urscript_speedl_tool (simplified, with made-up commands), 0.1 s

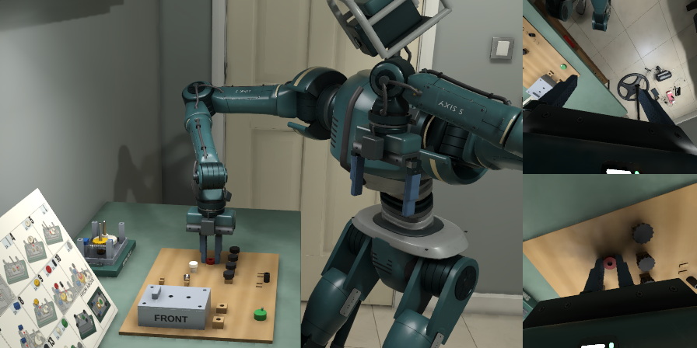R -103 650 1392, 0 100 1, 99 0 -12, 22. L 219 357 1026, 0 100 0, 60 0 -80, 110. Base. Camera 671, 1 30 95, 100 -3 0

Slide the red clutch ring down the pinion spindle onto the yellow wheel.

right: speedl(in_tool([0.000, 0.000, 0.000, 0.00, 0.00, 0.00]), a=5)
right: rq_move(255)
left: speedl(in_tool([0.000, 0.000, 0.000, 0.00, 0.00, 0.00]), a=5)
left: rq_move(0)
set_base([0.000, 0.000, 0.00])
